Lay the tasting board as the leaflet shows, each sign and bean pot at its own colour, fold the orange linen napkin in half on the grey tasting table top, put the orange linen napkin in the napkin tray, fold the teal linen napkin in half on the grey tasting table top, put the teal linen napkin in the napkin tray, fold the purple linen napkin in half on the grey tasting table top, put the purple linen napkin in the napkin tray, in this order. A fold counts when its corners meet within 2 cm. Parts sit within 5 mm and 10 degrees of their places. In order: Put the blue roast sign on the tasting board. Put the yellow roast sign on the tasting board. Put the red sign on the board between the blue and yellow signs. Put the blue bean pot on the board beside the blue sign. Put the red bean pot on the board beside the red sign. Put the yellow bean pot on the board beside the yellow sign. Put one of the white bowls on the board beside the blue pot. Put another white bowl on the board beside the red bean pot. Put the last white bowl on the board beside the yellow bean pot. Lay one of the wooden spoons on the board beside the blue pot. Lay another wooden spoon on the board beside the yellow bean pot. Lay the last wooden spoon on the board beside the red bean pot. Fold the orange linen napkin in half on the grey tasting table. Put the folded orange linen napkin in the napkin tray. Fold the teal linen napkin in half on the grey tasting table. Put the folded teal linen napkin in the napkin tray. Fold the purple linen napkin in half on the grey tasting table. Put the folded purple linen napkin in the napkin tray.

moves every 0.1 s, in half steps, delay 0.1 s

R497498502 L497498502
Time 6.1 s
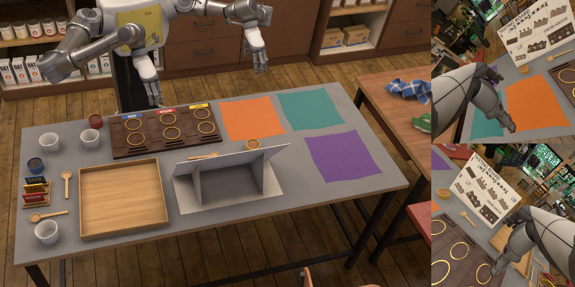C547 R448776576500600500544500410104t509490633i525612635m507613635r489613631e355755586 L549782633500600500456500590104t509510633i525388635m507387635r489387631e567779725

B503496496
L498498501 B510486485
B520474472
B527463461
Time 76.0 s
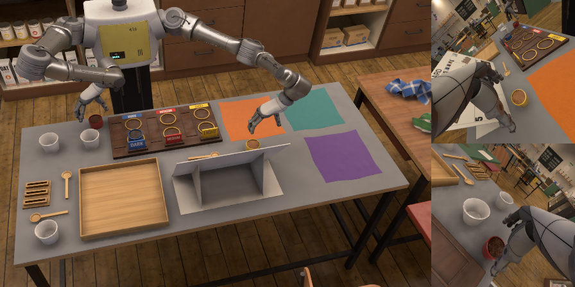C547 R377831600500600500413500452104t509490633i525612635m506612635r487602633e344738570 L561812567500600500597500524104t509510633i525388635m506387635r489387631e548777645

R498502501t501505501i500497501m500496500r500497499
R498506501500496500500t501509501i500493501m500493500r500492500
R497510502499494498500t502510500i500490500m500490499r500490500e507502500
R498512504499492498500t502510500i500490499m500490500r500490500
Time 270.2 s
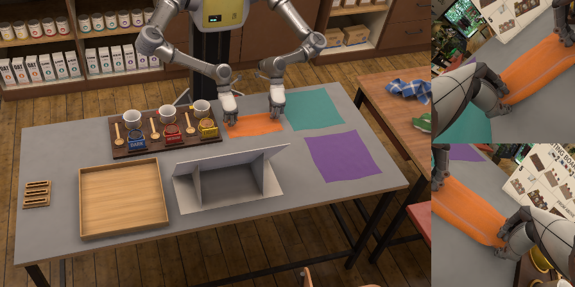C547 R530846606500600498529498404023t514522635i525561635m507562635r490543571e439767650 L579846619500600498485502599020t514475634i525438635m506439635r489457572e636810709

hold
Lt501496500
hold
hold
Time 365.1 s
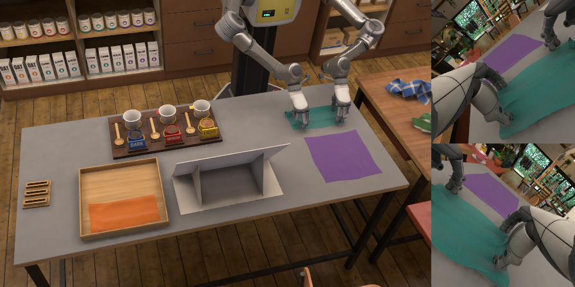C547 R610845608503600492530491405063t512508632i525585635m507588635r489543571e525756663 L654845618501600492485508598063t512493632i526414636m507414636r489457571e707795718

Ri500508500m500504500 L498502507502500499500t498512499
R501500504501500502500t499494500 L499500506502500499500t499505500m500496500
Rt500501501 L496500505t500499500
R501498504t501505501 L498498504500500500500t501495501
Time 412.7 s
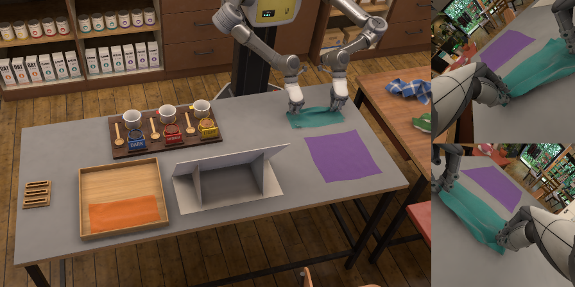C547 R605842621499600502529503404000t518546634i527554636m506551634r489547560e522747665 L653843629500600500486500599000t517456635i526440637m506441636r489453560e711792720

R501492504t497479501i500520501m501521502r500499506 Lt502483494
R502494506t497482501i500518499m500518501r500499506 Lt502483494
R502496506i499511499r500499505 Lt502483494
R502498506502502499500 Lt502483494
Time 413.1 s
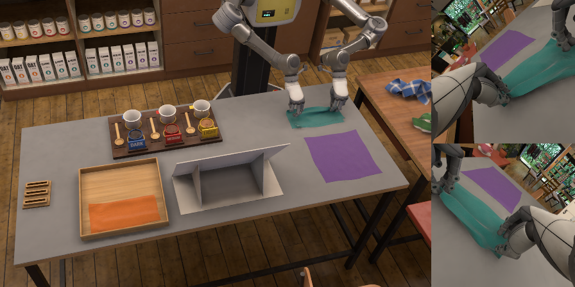C547 R605841621499600502529503404028t515528635i526572636m507573636r489544568e522746665 L653843629500600500486500599000t517456635i526440637m506441636r489453560e711792720

R502500506m500501500 Lt502483494
R502502506 Lt502483494
R502502506 Lt502483494
R500504507 Lt502483494
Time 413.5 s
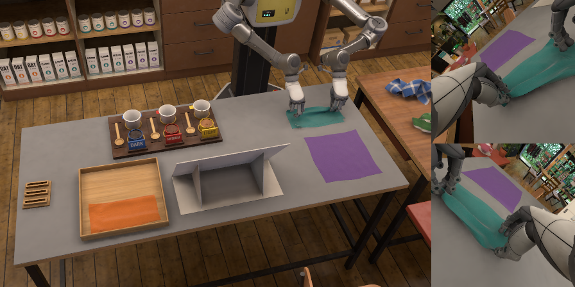C547 R606842622499600503528503404036t514525634i525577636m507577635r489543571e522746665 L653843629500600500486500599000t517456635i526440637m506441636r489453560e711792720

R499506506 Lt502483494
R501508504 Lt502483494
R501510502 Lt502483494
R500510503 Lt502483494
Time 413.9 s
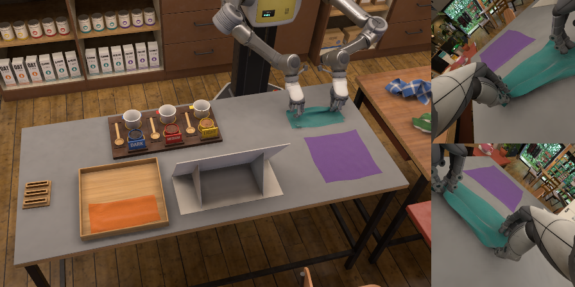C547 R606843623499600503528503404036t514525634i525577636m507577635r489543571e523748665 L653843629500600500486500599000t517456635i526440637m506441636r489453560e711792720

R500508503 Lt502483494
R498506504 Lt502483494
R496502505 Lt502483494
R493500508 Lt502483494
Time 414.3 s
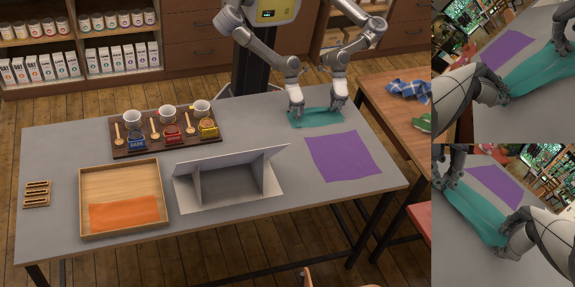C547 R606845623499600503528503404036t514525634i525577636m507577635r489543571e523749665 L653843629500600500486500599000t517456635i526440637m506441636r489453560e711792720

R494500509 Lt502483494
R494500509 Lt502483494
R494500509 Lt502483494
R493500508 Lt502483494
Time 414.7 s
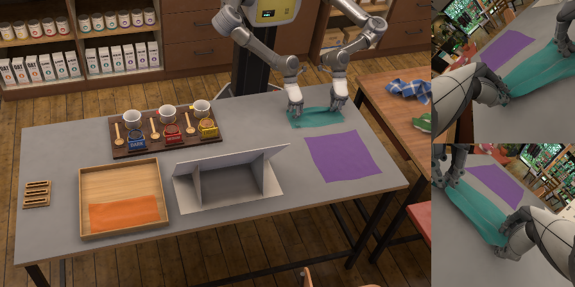C547 R605845624500600503528503404036t514525634i525577636m507577635r489543571e521749665 L653843629500600500486500599000t517456635i526440637m506441636r489453560e711792720

R493500508m500499500 Lt502483494
R493500508i500499500 Lt502483494
Ri500499499 Lt502483494
Lt502483494
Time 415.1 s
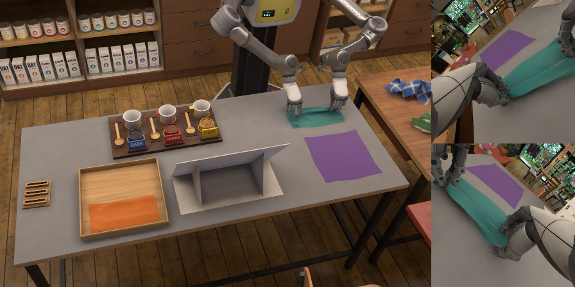C547 R604845625500600503528503404036t514525634i525577636m507577635r489543571e520750665 L653843629500600500486500599000t517456635i526440637m506441636r489453560e711792720

Lt502483494
Lt502483494
Ri500500501 Lt502483494
R500500503496500498500 Lt502483494
R501500504490500497500 Lt502483494
R499498506489500498500e499510498 Lt502483494
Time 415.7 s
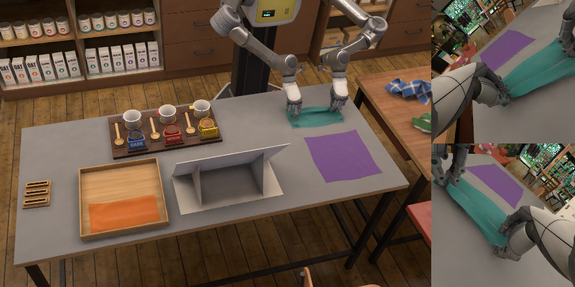C547 R604846626500600502528502404035t514525634i525576636m507576635r489543571e520750665 L653843629500600500486500599000t517456635i526440637m506441636r489453560e711792720

R500498503490500497500 Lt502483494
R500498503 Lt502483494
Lt502483494
Lt502483494
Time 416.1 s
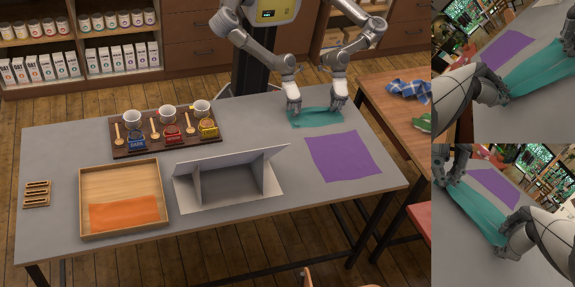C547 R604845626502600496528495404035t514525634i525576636m507576635r489543571e519752665 L653843629500600500486500599000t517456635i526440637m506441636r489453560e711792720

Lt502483494
Lt502483494
Lt502483494
Lt502483494
Rt500502500i500498500m500499500 Lt502483494
Rt501505500i500494500m500495500 Lt502483494
R500500500t501509500i500491500m500492500 Lt502483494
Rt502511500 Lt502483494
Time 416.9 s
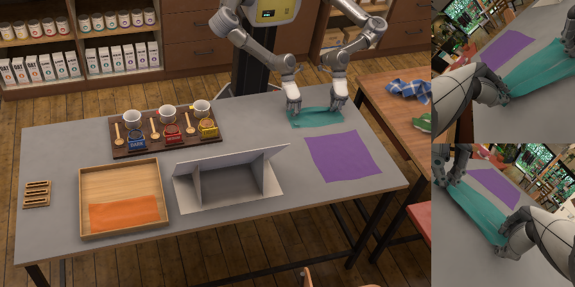C547 R604845626502600496528496404032t514526635i525574636m507574635r489543571e518752665 L653843629500600500486500599000t517456635i526440637m506441636r489453560e711792720

Rt501506500i500494500m500495500 Lt502483494
Rt501505500m500495500 Lt502483494
Rt501505498i500496499m500497499r500500499 Lt502483494
Rt501511497i499494498m500496498r500500497 Lt502483494
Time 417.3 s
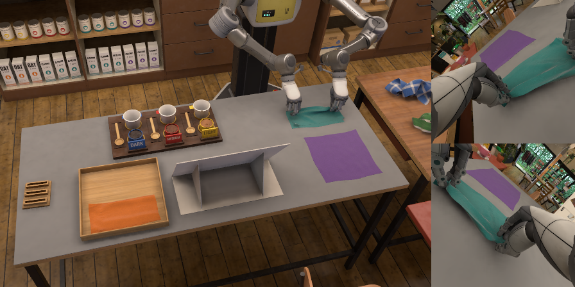C547 R604845626502600496528496404015t516534635i526565636m507565635r489543571e519752665 L653843629500600500486500599000t517456635i526440637m506441636r489453560e711792720

Rt501510497i499494498m500496498 Lt502483494
Rt500508498r500500497 Lt502483494
Rt500504499r500500497 Lt502483494
R500498500t499502500r500500497 Lt502483494
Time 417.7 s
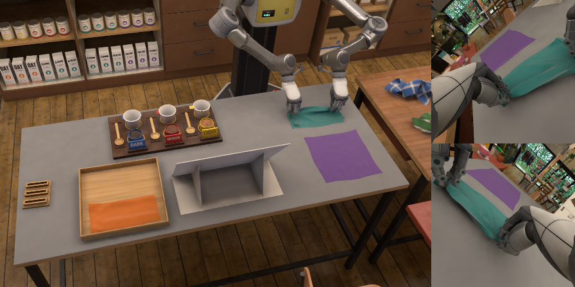C547 R604846626502600496528495404001t518543632i525560634m507561633r489543568e519752665 L653843629500600500486500599000t517456635i526440637m506441636r489453560e711792720

Rt499500500i500499500m500500501r500500497 Lt502483494
R500498500t499498500m500501501r500501497 Lt502483494
R500498500t499498501r500501499 Lt502483494
R500498500t499498501 Lt502483494
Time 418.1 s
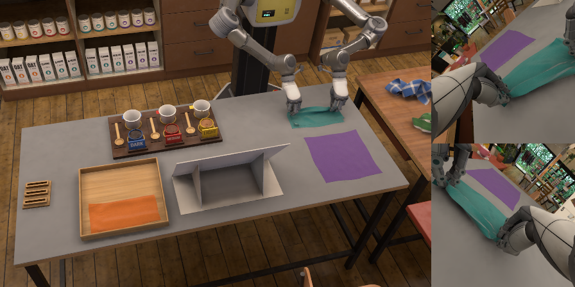C547 R604846625502600496528495404002t517542633i525560635m507562634r489544564e519752665 L653843629500600500486500599000t517456635i526440637m506441636r489453560e711792720

R500498500t499498501i500501501m500501501r500500502 Lt502483494
Rr500500503 Lt502483494
Rr500500503 Lt502483494
Rt500498500i501502500r500499506 Lt502483494
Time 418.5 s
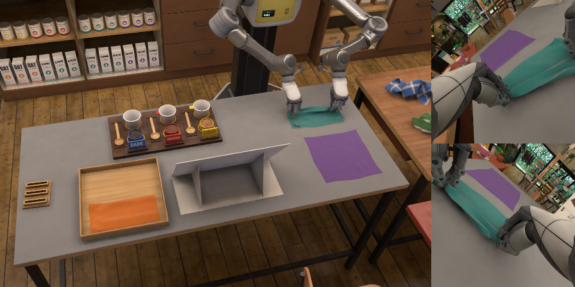C547 R604846625502600496528495404006t517540634i525561635m507563635r489544566e519752665 L653843629500600500486500599000t517456635i526440637m506441636r489453560e711792720

Rt499497500i501503500m500501500 Lt502483494
Lt502483494
Lt502483494
Lt502483494
Ri500499500m500499500 Lt502483494
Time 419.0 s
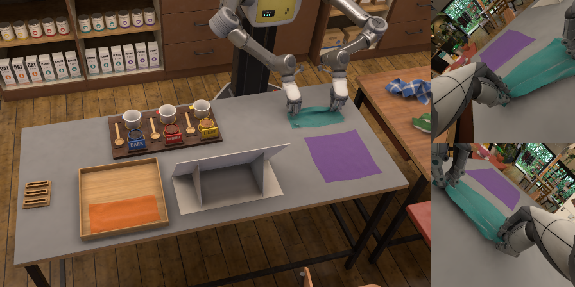C547 R604846625502600496528495404010t516537634i526564636m507564635r489543571e519752665 L653843629500600500486500599000t517456635i526440637m506441636r489453560e711792720

Rt501504500i500495500m500495500 Lt502483494
R500500503 Lt502483494
R498500504i500494500m500495500 Lt502483494
Rt501503501i500494500m500495500 Lt502483494
Rt501504500i499493499m500494500 Lt502483494
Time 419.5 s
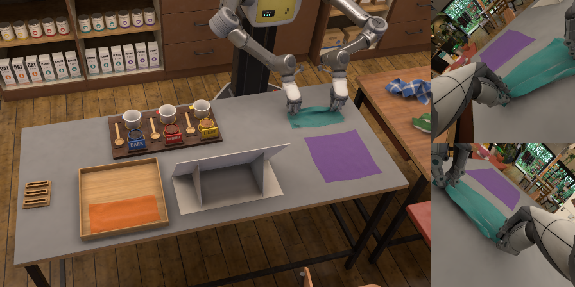C547 R604846625502600496528495404003t517540634i526559636m507559636r489543572e519752665 L653843629500600500486500599000t517456635i526440637m506441636r489453560e711792720

R500500503t501505500i499493498m500494500 Lt502483494
Rt501504499i499495499m500498499 Lt502483494
Rt501509497i498494498m499496497r500500498 Lt502483494
Rt502514495i497492497m499494496r500500497 Lt502483494
